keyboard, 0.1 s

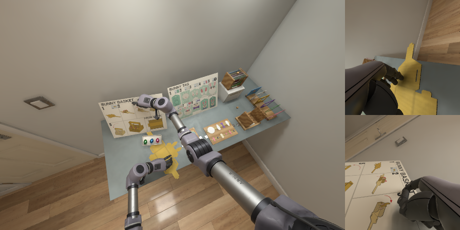R -208 660 455, -33 83 45, -90 -43 12, 0, tips 32 78 94, 26 110 122, 5 40 64, -11 37 59, -27 36 54. L -70 864 108, 8 88 47, -100 5 7, 96, tips 14 11 123, 26 -105 124, 5 -106 125, -16 -106 122, -40 -102 103. Base. Camera 879, 0 87 49, 100 0 0

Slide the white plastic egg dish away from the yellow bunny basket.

L> a2 s7 q1 index 0 2 0
